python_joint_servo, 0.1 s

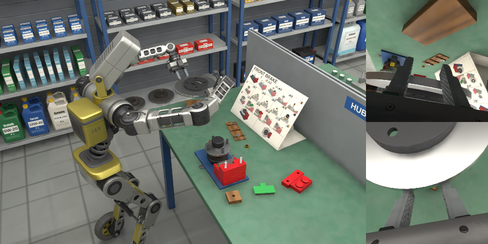R joints 104 47 -103 73 -41 69 -65, 550 -179 178, 8 69 -72, 99 -12 -1, 40. L joints 93 22 -84 50 128 -82 111, 579 60 177, -9 -68 -73, 99 -11 -1, 41. Torso joints 376. Base. Camera -532 -1340 1149, 50 65 -58, 77 -64 -5
right.servo_j([1.808, 0.820, -1.790, 1.277, -0.723, 1.203, -1.135])
right.gripper.move(0.040)
left.servo_j([1.619, 0.389, -1.459, 0.871, 2.229, -1.426, 1.935])
left.gripper.move(0.041)
torso.move(0.376)
base.move(0.000, 0.000, 0.000)

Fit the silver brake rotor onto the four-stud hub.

right.servo_j([1.818, 0.827, -1.777, 1.294, -0.710, 1.193, -1.130])
left.servo_j([1.627, 0.400, -1.446, 0.900, 2.244, -1.414, 1.945])
left.gripper.move(0.040)
torso.move(0.377)
base.move(-0.007, 0.000, -0.023)
